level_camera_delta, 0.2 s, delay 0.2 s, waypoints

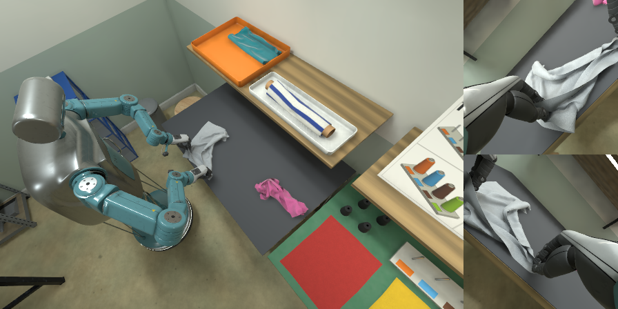R -277 1033 475, 12 99 9, 76 -15 63, 0, tips 16 42 125, 21 54 125, 4 51 125. L -396 1034 664, 4 100 3, -85 5 -53, 0, tips 14 -43 124, 22 -54 126, 4 -48 126. Base. Camera 1073, -11 86 50, 99 13 0

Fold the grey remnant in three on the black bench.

R500515500500500501500t501515494i499490496m500494497 L500500500500500500501t506464480i497526487m501513492 B499500500
